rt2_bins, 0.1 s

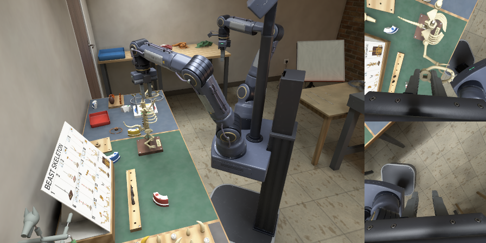R 280 -367 392, 1 0 -100, 17 -99 0, 28. L 450 258 376, -1 0 -100, -59 -81 1, 22. Base. Camera -184 1118 849, 40 -76 -51, -90 -44 -5

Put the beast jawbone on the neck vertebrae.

0 128 128 128 128 128 128 190 144 114 127 128 128 114 254 128 128 128
